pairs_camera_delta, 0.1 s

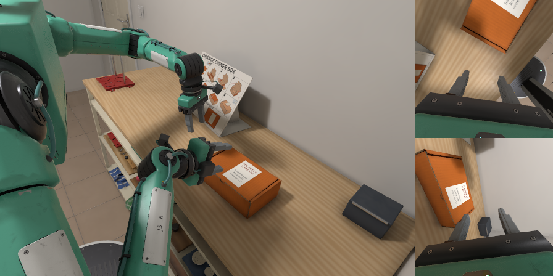R 41 54 679, 70 -4 72, 30 -89 -34, 60. L -39 -50 885, 8 82 57, -52 52 -68, 61. Base. Camera 1474, 5 -82 -57

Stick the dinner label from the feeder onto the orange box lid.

R: position x=+0 y=-6 z=-4 rotation rx=+0.0 ry=+0.1 rz=+0.0 | L: position x=+0 y=+0 z=+0 | base forward=+0 left=+0 turn_left=+0.0
